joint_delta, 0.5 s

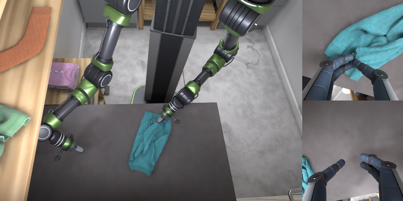R joints 27 27 68 46 -106 80, 583 -379 120, 2 11 -99, -15 -98 -11, 36, tips 0 -27 146, 12 26 147, -12 26 147. L joints -33 -29 115 17 -34 160, 323 33 52, 15 -17 -97, 71 -67 23, 0, tips 0 6 143, 12 -6 145, -12 -6 145. Torso joints 721. Base. Camera 734 -39 1186, -42 -1 -91, -17 98 7

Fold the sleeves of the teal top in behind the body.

R500500500500500500501t500500500i500500500m500500500 L492496494487516513501t500495498i500505498m500503499
